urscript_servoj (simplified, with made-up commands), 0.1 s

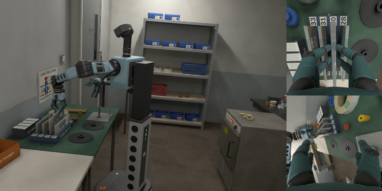R joints 12 26 -36 132 -121 73 -27, 334 49 1054, 8 81 -58, -6 -58 -82, 112, tips 19 -66 132, 19 67 131, -19 66 131, -19 -66 131. L joints 49 101 -70 120 91 -65 37, 341 411 980, 3 -11 -99, -95 -31 0, 7, tips 19 10 131, 19 -13 131, -19 -12 131, -19 11 131. Torso joints 798. Base. Camera -783 1649 1533, 36 -90 -25, -92 -39 8
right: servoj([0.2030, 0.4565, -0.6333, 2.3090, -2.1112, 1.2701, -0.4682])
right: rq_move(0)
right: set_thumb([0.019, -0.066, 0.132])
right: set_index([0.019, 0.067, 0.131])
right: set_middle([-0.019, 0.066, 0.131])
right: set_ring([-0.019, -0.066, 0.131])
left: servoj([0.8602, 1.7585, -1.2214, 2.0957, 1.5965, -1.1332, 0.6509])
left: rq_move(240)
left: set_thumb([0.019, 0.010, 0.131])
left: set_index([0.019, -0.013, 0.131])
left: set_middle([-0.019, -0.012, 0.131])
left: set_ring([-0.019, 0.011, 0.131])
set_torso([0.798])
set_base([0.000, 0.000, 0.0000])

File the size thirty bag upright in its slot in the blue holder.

right: set_index([0.019, 0.066, 0.131])
left: servoj([0.8411, 1.7467, -1.2392, 2.0774, 1.5754, -1.1087, 0.6465])
left: rq_move(255)
left: set_thumb([0.019, -0.001, 0.126])
left: set_index([0.019, 0.004, 0.123])
left: set_middle([-0.019, 0.004, 0.124])
left: set_ring([-0.019, -0.004, 0.123])
set_base([0.000, 0.000, 0.0002])
